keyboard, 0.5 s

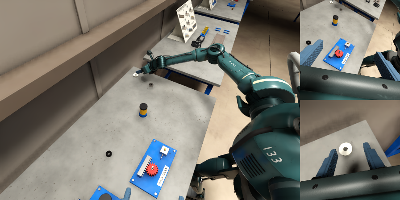R -15 679 896, -60 65 46, 61 1 79, 56. L 39 410 72, 17 44 88, 98 -9 -15, 110. Base. Camera 736, 6 74 67, 100 -7 0

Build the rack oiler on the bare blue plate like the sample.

R> a14 f13 s5
